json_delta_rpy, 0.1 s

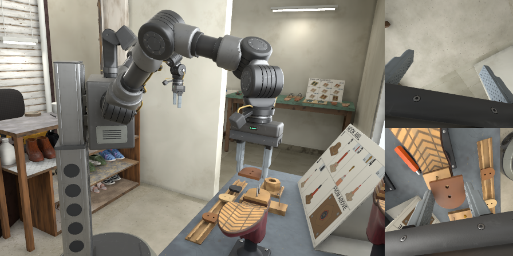R 353 -729 1024, 0 0 -100, -69 72 0, 50. L 446 385 987, 0 0 -100, 0 100 0, 110. Base. Camera 24 -1283 1281, 29 92 -25, 96 -29 4

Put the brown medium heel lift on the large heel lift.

{"right": {"position": {"x": 3.1, "y": -3.2, "z": -4.2}, "rotation": {"roll": 0.0, "pitch": 0.2, "yaw": 0.3}, "grip": 0.35}}
